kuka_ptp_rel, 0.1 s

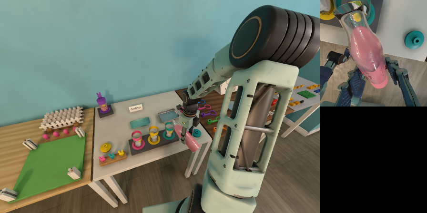R joints 32 27 24 123 -23 38 -30, 401 -98 127, -7 -5 -100, 62 -78 0, 58. Torso joints 376. Base. Camera 3 122 740, 74 -12 -66, -16 -99 0

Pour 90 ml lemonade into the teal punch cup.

PTP_REL {A1 -2.31, A2 0.83, A3 -0.96, A4 -1.59, A5 -1.32, A6 3.24, A7 2.02}
GRIP(44.8)
